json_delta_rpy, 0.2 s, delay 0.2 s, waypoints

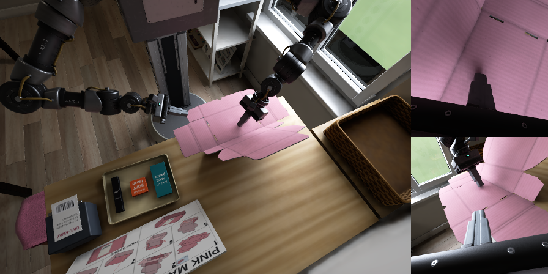R 387 -85 73, 42 86 -29, 90 -44 0, 0. L 499 130 18, 10 -49 -86, -98 -19 0, 0. Base. Camera 796 -209 720, -38 22 -90, 42 91 4

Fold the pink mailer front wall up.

{"right": {"position": {"x": -75.8, "y": 41.3, "z": -39.6}, "rotation": {"roll": 1.0, "pitch": -0.3, "yaw": -4.0}}, "left": {"position": {"x": -0.8, "y": 0.1, "z": -8.0}, "rotation": {"roll": 0.5, "pitch": 0.4, "yaw": 0.3}}}
